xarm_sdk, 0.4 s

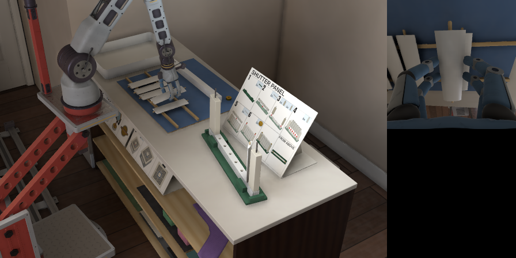R 670 -37 79, 10 4 -99, -13 -99 -5, 45, tips 19 -31 146, 18 30 147, -18 30 147, -18 -31 146. Base. Camera -585 -1760 1404, 51 63 -58, 78 -63 0
arm.set_servo_cartesian([669.7, -36.9, 79.1, -177.1, -5.5, -7.8])
arm.set_gripper_position(302)
arm.move_thumb(18.6, -30.6, 146.1)
arm.move_index(18.4, 30.2, 146.7)
arm.move_middle(-18.4, 30.3, 146.6)
arm.move_ring(-18.4, -30.5, 146.5)
base.move(0.0, 0.0, 0.0)

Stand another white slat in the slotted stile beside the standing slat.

arm.set_servo_cartesian([651.7, -119.4, 108.5, -175.9, -11.1, -9.0])
arm.set_gripper_position(201)
arm.move_thumb(18.7, -24.6, 144.7)
arm.move_index(18.4, 20.6, 144.8)
arm.move_middle(-18.4, 21.3, 144.7)
arm.move_ring(-18.4, -21.5, 144.6)
base.move(0.0, -0.1, 0.0)
